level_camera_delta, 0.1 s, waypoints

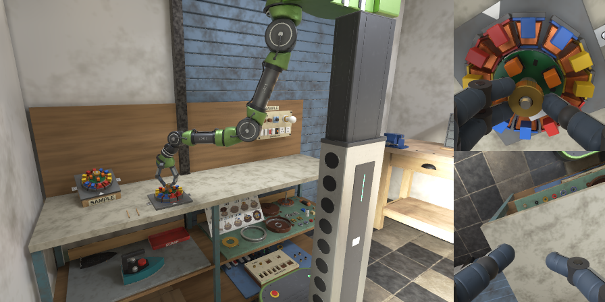R 729 200 1522, 0 100 0, -96 0 -26, 66, tips 0 -21 146, 12 104 128, -12 21 147. L -295 435 1133, 4 100 0, -100 4 7, 22, tips 0 19 145, 12 -20 147, -12 -20 147. Base. Camera 519, 0 23 97, 100 1 0

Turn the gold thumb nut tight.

R500500500500499500499t500500500i500500500m500500500 L500501499500495500486t500499500i500502500m500501499 B500500500
